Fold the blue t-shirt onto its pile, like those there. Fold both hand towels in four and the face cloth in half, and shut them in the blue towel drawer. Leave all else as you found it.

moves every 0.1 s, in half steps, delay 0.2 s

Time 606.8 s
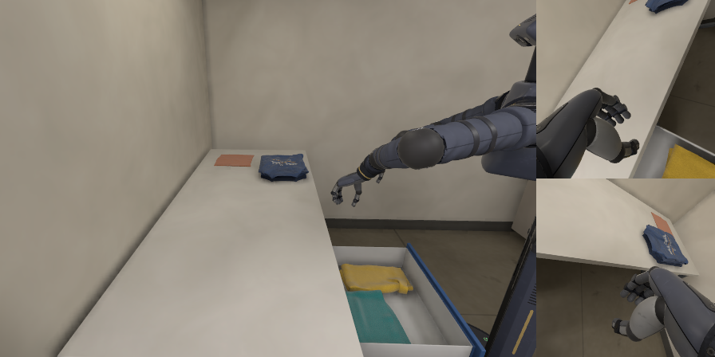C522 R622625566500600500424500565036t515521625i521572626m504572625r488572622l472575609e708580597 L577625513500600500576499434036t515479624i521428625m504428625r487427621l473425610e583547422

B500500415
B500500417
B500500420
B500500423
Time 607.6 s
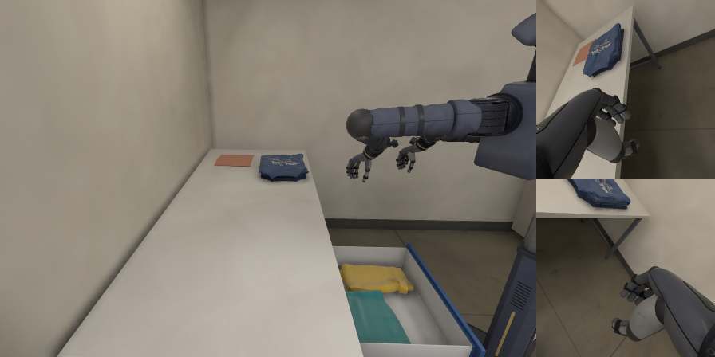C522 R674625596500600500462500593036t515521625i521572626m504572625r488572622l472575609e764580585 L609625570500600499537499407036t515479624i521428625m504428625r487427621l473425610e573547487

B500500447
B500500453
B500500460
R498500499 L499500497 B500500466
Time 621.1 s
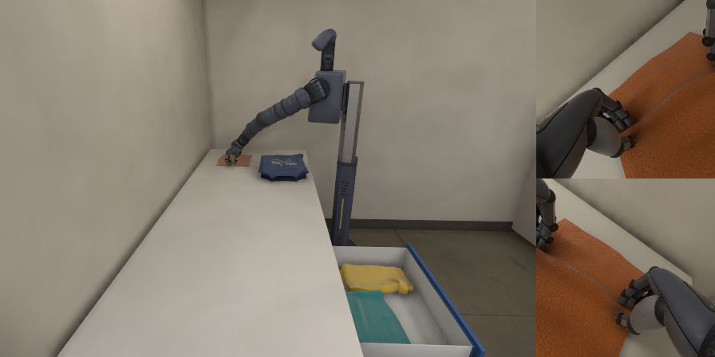C522 R443666782500599484400499495011t516533625i521557626m504559625r487560622l472560610e538585783 L440666736500600505599500489012t515469624i521442625m504440625r487441622l473438610e494580666

R504510502t500506500i500493499m500496501r500495500l500494500 Lt500494500i500506500m500504501r500505500l500506499
Rt500507499m500496500r500495500l500494500 Lt500493499i500506499m500505500r500505500l500506499
R502512502t500502499i500494498m500495500r500495500l501495500 Lt500492499i500507498m500505500r500505500l500506500
Ri500497499m500494500r500495500 L500512498t500496499i500503499m500505500r500505500
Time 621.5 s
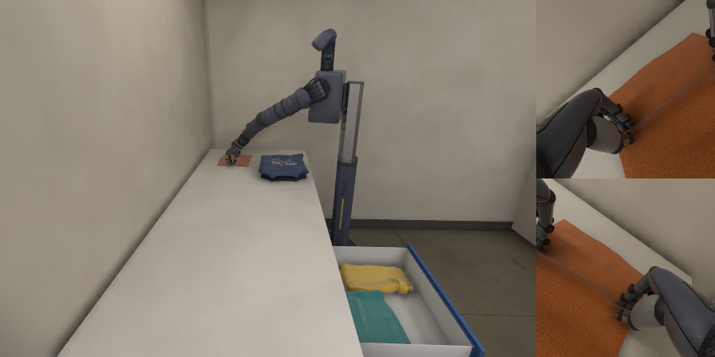C522 R444666782500599484400499495003t516535626i522552626m504554626r487553622l472552610e538585784 L440666736500600505599500489003t515465626i521448626m504446625r487448622l472447609e494580666

Rr500496500 L500510498m500505500r500504500
Rt500514496i499493498m500498499 Lt501487497i499506498m500502499
Rt502532488i498484493m501495496 Lt503470488i498515494m501506496
Rt505546476i496476488m501491494 Lt506455476i497524488m501510493
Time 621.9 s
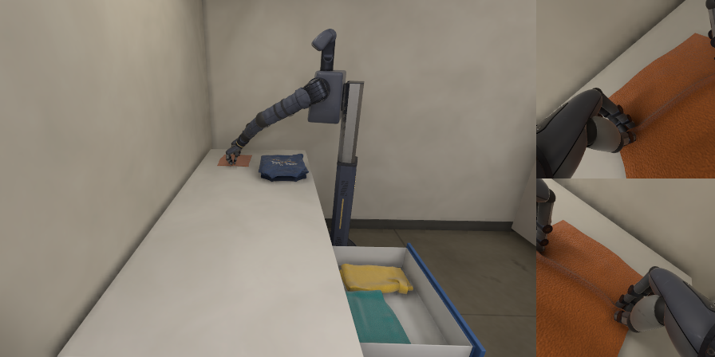C522 R443666782500599484400499495002t516533626i522550626m504550625r487548622l473549610e538585783 L440666736500600505599500489001t515465626i521448626m504450626r487453622l472451610e494580666

Rt506548471i497473485m501489493 Lt507452471i497527486m501513493
R502510502t507547472 L498512498
Li497527486
Lt507453471
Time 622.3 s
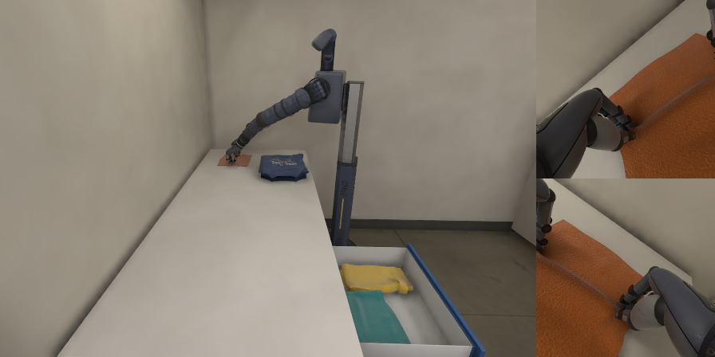C522 R444666782500599484400499495000t516537625i522551626m507551625r487547622l473549610e538585784 L440666736500600505599500489000t515462625i521449626m504450625r487453622l472451610e494580666

Lm502513493
Ri496472485 L500510498t507452471
Li497527485
hold
hold
L498512498
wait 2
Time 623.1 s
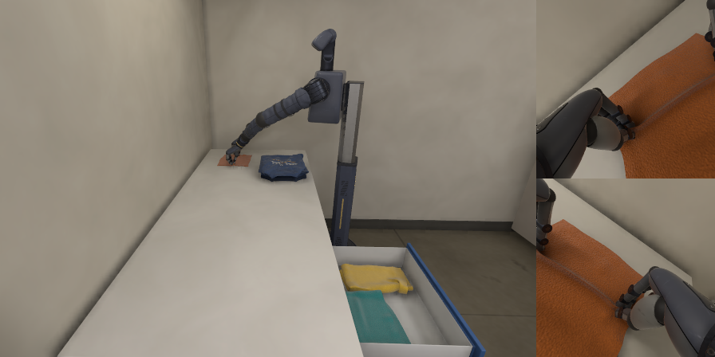C522 R444666782500599484400499495000t516537625i522551626m508552625r487547622l473549610e538585784 L440666736500600505599500489000t515462625i521448626m503450625r487453622l472451610e494580666

R500512500 L500510498
hold
hold
R502510502 L498512498
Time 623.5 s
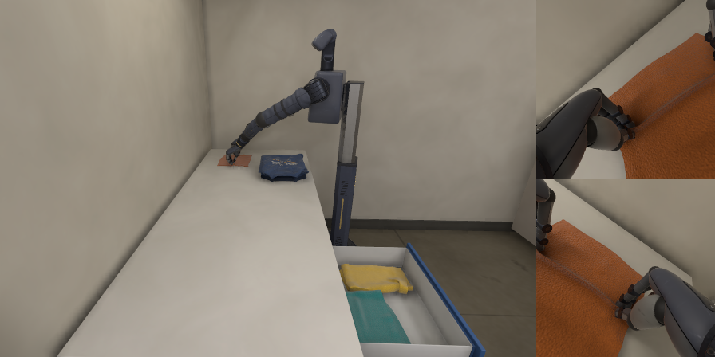C522 R444666782500599484400499495000t516537625i522551626m508552625r488547621l473549610e538585783 L440666736500600505599500489000t515462625i521448626m503450625r487453622l472451610e494580666

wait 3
R502504502 L500506498
R502498502 L500500498
R500490502 L498492498e499504490
R500482502 L498482498500498500500e497502486
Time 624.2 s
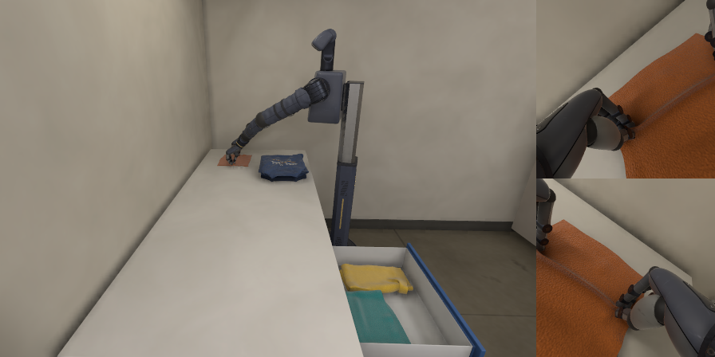C522 R444666782501599484400500495000t516537625i522551626m508552625r487547622l473549610e539585785 L441666736501600505599500489000t515461625i521448626m503450625r487453622l472451610e494580666

R500474502 L500474498
R502470502 L502468498
R500464502 L500466498
R500462502500500498500 L498462496
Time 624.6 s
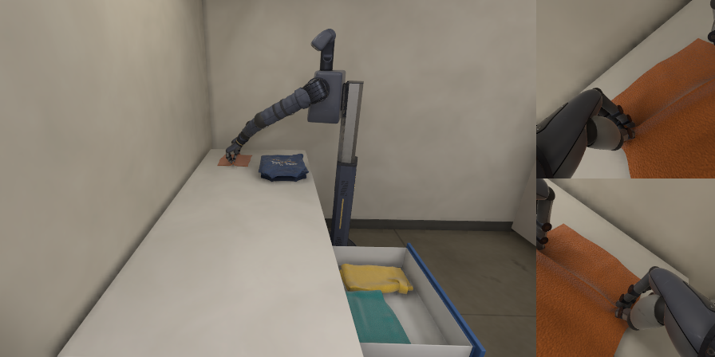C522 R444662782501599484400500495000t516537625i522551626m508552625r487547622l473549610e540583787 L440662736501600505600500490000t515461625i521448626m503450625r487453622l472451610e493580663

R500458502 L500458496
R500454500 L500456496
R502452500 L502454496
R502450500 L501450494
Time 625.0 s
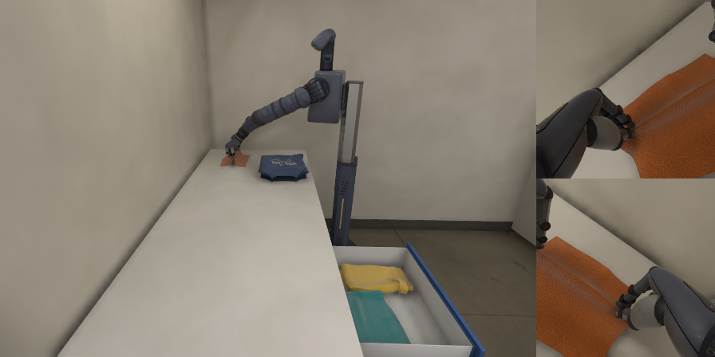C522 R444652782501599484400501495000t516538625i522551626m508552625r487547622l473549610e542579794 L440652736500600505599500490000t515461625i521448626m503450625r487453622l472451610e489575658

R502446500 L501446494e480470482
R502444498 L503446494e480468482
R504444496e506474523 L503446494
R502444496e506470521 L501446492
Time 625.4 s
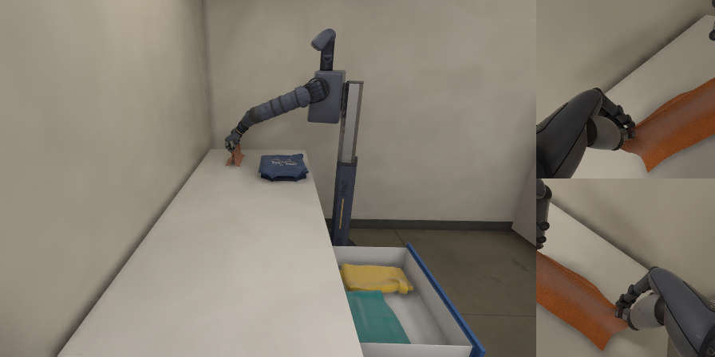C522 R444641781501599484400501495000t516538625i522551626m508552625r487547622l473549610e544574799 L441641735500600505599500490000t515461625i522448626m503450625r487453622l472451610e485569654

R503448494 L501448492
R504452496 L503454492
R502458496 L501460494
R500464498 L502464496
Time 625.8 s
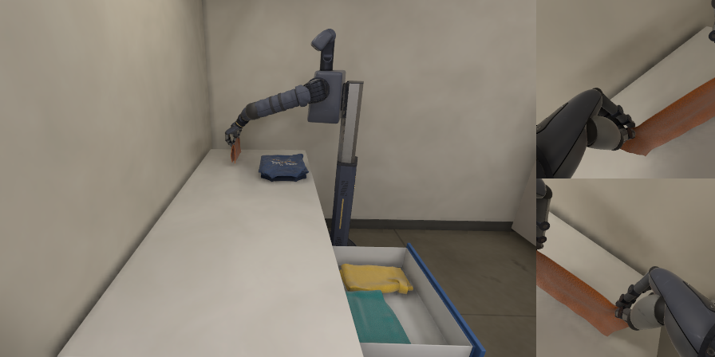C522 R445630780502599484400501495000t516538625i522551626m508552625r487547622l473549610e546569803 L441630733500600505600500490000t515461625i522448626m503450625r487453622l472451610e482564650

R502478498 L502480496
hold
L500500500
hold
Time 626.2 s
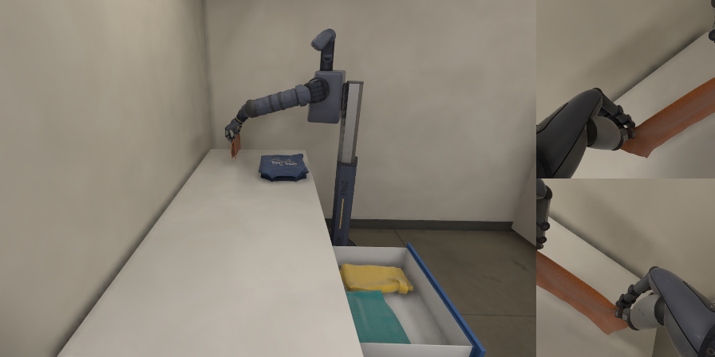C522 R445625779502599484400501495000t516538625i522551626m508552625r487547622l473549610e546567805 L442625733501600505600500490000t515461625i522448626m503450625r487453622l472451610e481562649

hold
hold
hold
hold
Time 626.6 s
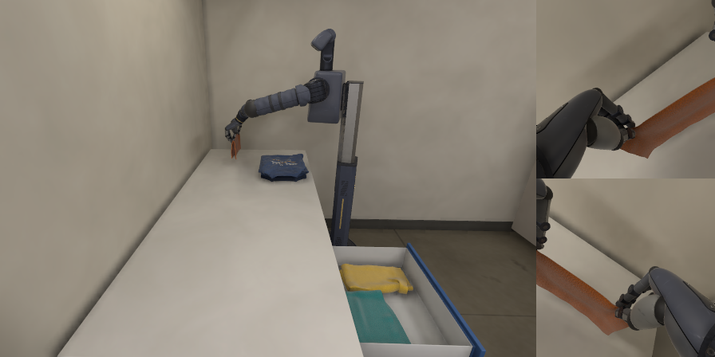C522 R445625779502599484400501495000t516538625i522551626m508552625r487547622l473549610e546567805 L442625733501600505600500490000t515461625i522448626m503450625r487453622l472451610e481562649

hold
hold
hold
hold
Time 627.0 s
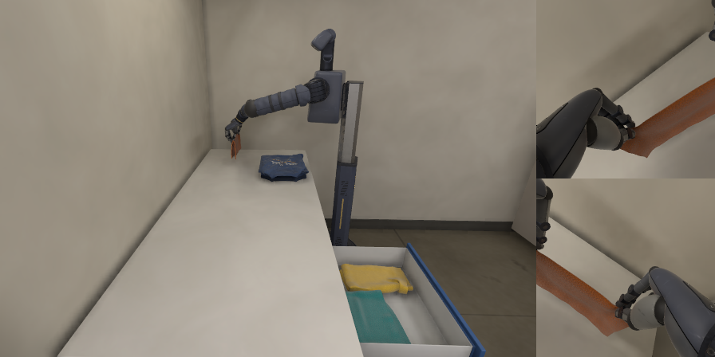C522 R445625779502599484400501495000t516538625i522551626m508552625r487547622l473549610e546567805 L442625733501600505600500490000t515461625i522448626m503450625r487453622l472451610e481562649

hold
hold
hold
hold
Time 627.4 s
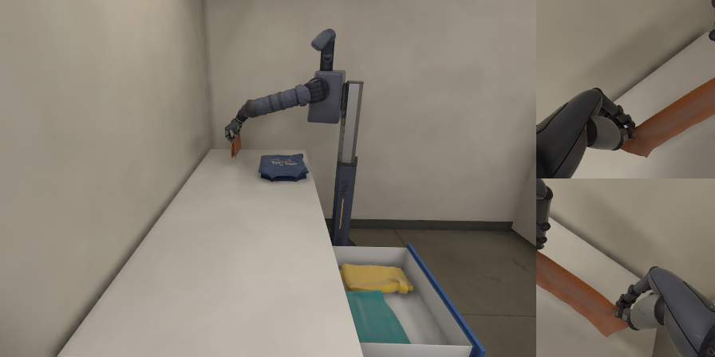C522 R445625779502599484400501495000t516538625i522551626m508552625r487547622l473549610e546567805 L442625733501600505600500490000t515461625i522448626m503450625r487453622l472451610e481562649

hold
hold
hold
hold
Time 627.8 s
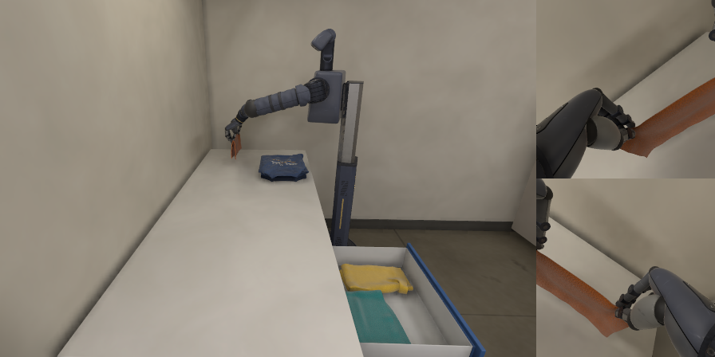C522 R445625779502599484400501495000t516538625i522551626m508552625r487547622l473549610e546567805 L442625733501600505600500490000t515461625i522448626m503450625r487453622l472451610e481562649

hold
R507492489500502500500 L505492487500502500500
R514484476 L511486475
R521480466500504502500 L515480466500504500500
R524478459500506502500 L516480460500506500500
R525478455500506500500 L517478456500506500500e493484448
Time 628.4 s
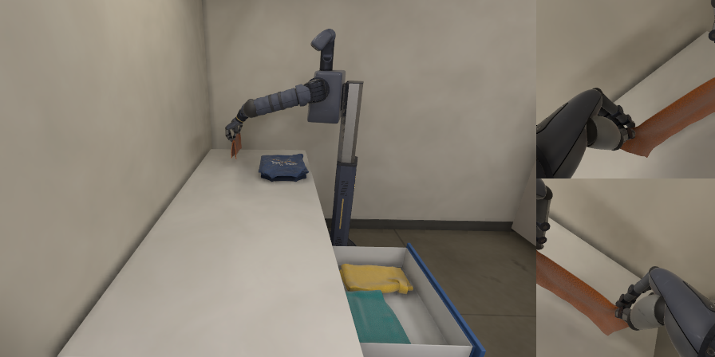C522 R447622775501599484400500497000t516538625i522551626m508552625r487547622l473549610e548567806 L443623729501600505599500488000t515461625i522448626m503450625r487453622l472451610e480561643

R527478453500504498500 L519478454500506500500e494482444
R529478447500506500500 L521478450500506500500e496482444
R532480442500506500500 L523480447500506498500
R536482440500506500500 L526482443498508498500
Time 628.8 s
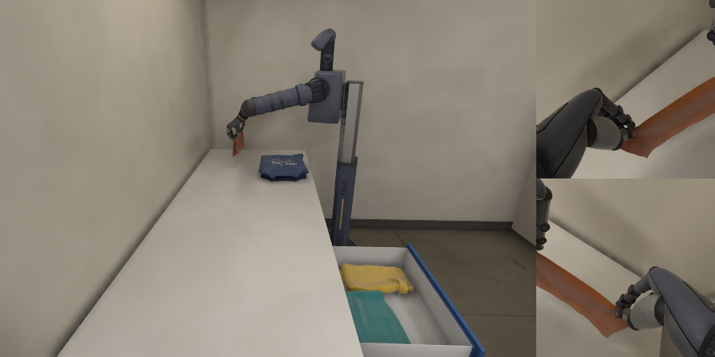C522 R453618765500599484400500501000t516538625i522551626m508552625r487547622l473549610e550566808 L447618719500600505599501484000t515461625i521448626m503450625r487453622l472451610e479558632

R536484438500508500500 L526484439498508500500
R537488436500508500500e493502495 L526486437500508500500
R539490432500508498500 L528488437500508498500
R539490430500508498500 L527490435500508498500
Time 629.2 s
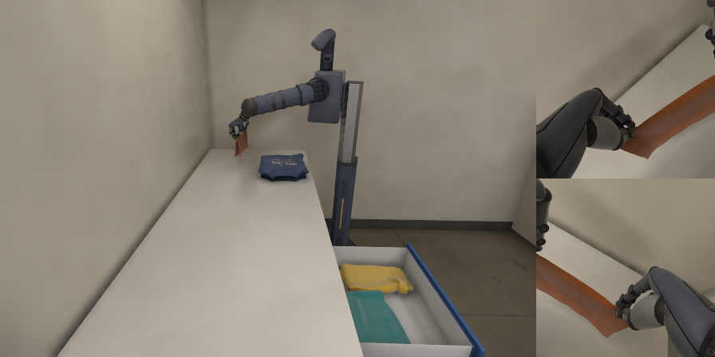C522 R461614751499599484400500507000t516538625i522551626m508552625r487547622l473549610e550567807 L453614706501600505598500478000t515460625i521448626m503450625r487453622l472451610e480555617

R539492430500508500500 L527490433500508500500
R539494432500506500500 L527492433500508500500e526484425
R539494432500506500500 L529494435500510498500e529482431
R537494436500508500500 L528496437500508498500e533486432
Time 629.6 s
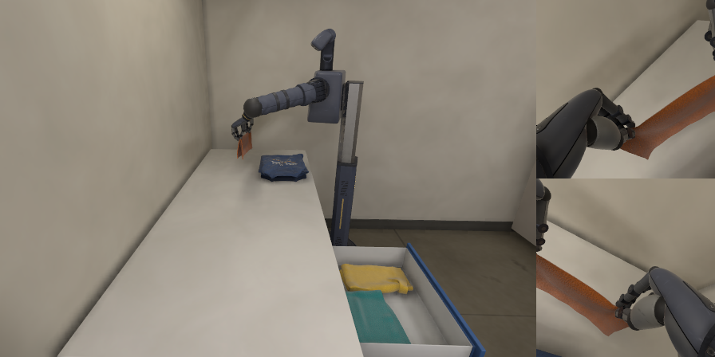C522 R469613736498599484401500513000t516538625i522551626m508552625r487547622l473549610e547570804 L459612692501600505596500473000t515460625i521448626m503450625r487453622l472451610e485553602

R538496438500508500500 L526496439500508500500e536486438
R536498440500506498500 L524496443500508500500e538488440
R534498442500506498500 L522498445500508500500i496529485
R531498446500506500500 L523498447498506498500
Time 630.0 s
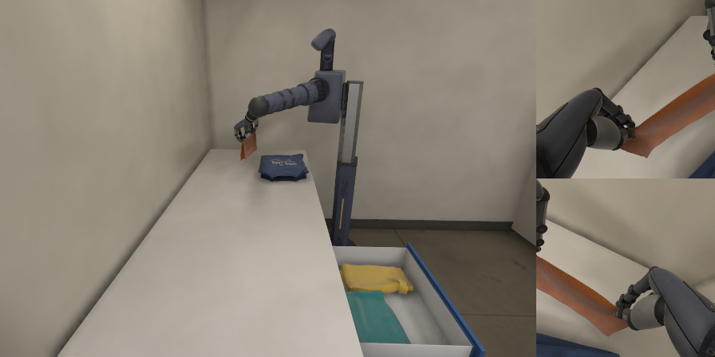C522 R476612724497599484402500518000t516538625i522551626m508552625r487547622l473549610e543573799 L464611680501600505594500467000t515460625i521448626m503450625r487453622l472451610e490551591

R529498449502506500500 L521498452498506498500
R525498455502506500500 L518498458500506500500
R524498457500504500500e479508468 L516500460500504500500
R520500464500504500500e481506472 L515500466500504500500
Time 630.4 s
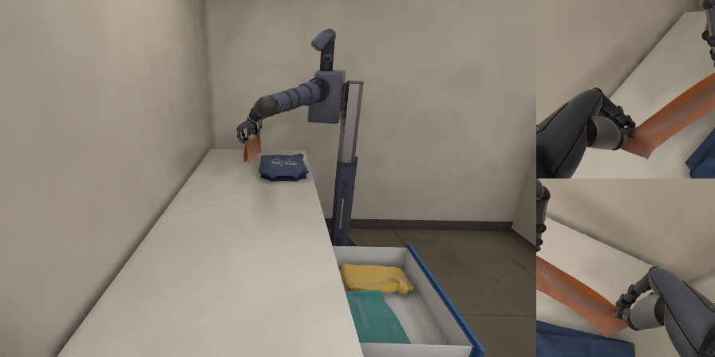C522 R483611712496599485403500523000t516538625i522551626m508552625r487547622l473549610e536577789 L469611668502600505593500462000t516460625i522448626m503450625r487453622l472451610e501548577

R517500470500504500500 L513500472500504500500
R510500483 L508500483
hold
hold
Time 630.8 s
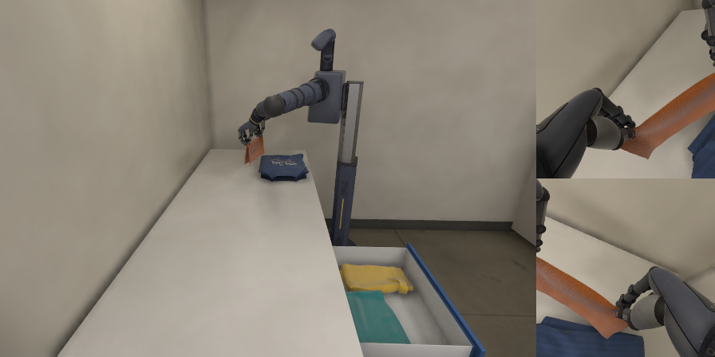C522 R487611705496599485403500525000t516538625i522551626m508552625r487547622l473549610e533579784 L472611662502600505592500460000t516460625i522448626m503450625r487453622l472451610e507547571

R500500502
hold
hold
hold
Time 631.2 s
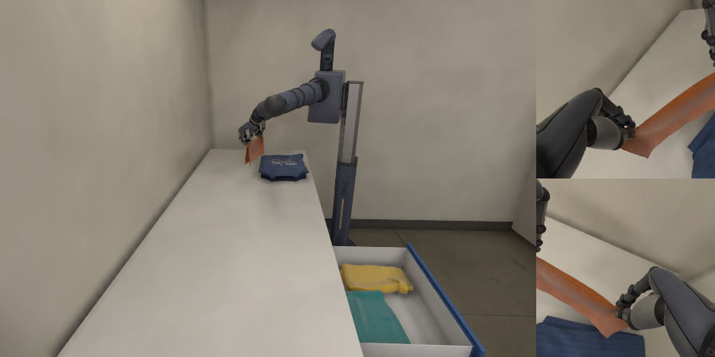C522 R487611706496599485403500525000t516538625i522551626m508552625r487547622l473549610e533579784 L472611662502600504592500460000t516460625i522448626m503450625r487453622l472451610e507547571

L500498500
hold
hold
hold
